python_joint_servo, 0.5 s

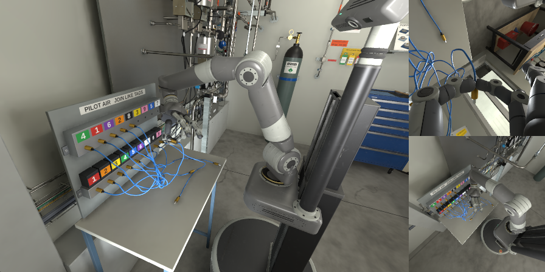R joints -42 25 -47 95 -80 -140 57, 452 199 995, -52 53 -67, -78 3 63, 0, tips 0 -14 158, 30 95 176, 0 7 161, -30 95 176. Torso joints 561. Camera 97 750 1353, 36 -82 -45, -90 -43 6
arm.servo_j([-0.725, 0.432, -0.818, 1.653, -1.389, -2.438, 0.994])
arm.gripper.move(0.000)
arm.move_thumb(0.000, -0.014, 0.158)
arm.move_index(0.030, 0.095, 0.176)
arm.move_middle(0.000, 0.007, 0.161)
arm.move_ring(-0.030, 0.095, 0.176)
torso.move(0.561)

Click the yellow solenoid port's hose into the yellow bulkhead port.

arm.servo_j([-0.621, 0.399, -0.838, 1.718, -1.288, -2.283, 1.288])
arm.move_thumb(0.000, -0.005, 0.152)
arm.move_middle(0.000, -0.008, 0.151)
arm.move_ring(-0.030, 0.095, 0.177)
